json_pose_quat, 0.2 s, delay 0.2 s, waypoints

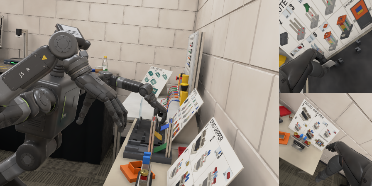R 361 -448 296, 0 0 -100, 100 0 0, 96, tips 15 -12 123, 21 106 124, 4 106 125, -13 107 122, -28 104 102. L 526 420 38, 0 -1 -100, -100 2 0, 0, tips 15 -39 124, 23 -52 125, 6 -53 125, -10 -40 59, -21 -40 54. Base. Camera 511 -1090 524, -8 98 -20, 99 10 10
{"right": {"position": [0.361, -0.448, 0.296], "rotation": [0.001, -0.707, -0.707, 0.000], "gripper": 0.096, "thumb": [0.015, -0.012, 0.123], "index": [0.021, 0.106, 0.124], "middle": [0.004, 0.106, 0.125], "ring": [-0.013, 0.107, 0.122], "little": [-0.028, 0.104, 0.102]}, "left": {"position": [0.526, 0.420, 0.038], "rotation": [0.001, 0.700, -0.714, 0.004], "gripper": 0.000, "thumb": [0.015, -0.039, 0.124], "index": [0.023, -0.052, 0.125], "middle": [0.006, -0.053, 0.125], "ring": [-0.010, -0.040, 0.059], "little": [-0.021, -0.040, 0.054]}, "base": [0.000, 0.000, 0.000]}

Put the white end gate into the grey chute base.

{"left": {"position": [0.506, 0.358, 0.062], "rotation": [0.002, 0.700, -0.715, 0.003], "thumb": [0.016, -0.049, 0.120], "index": [0.022, -0.047, 0.123], "middle": [0.005, -0.049, 0.123], "ring": [-0.010, -0.041, 0.057], "little": [-0.021, -0.041, 0.052]}}
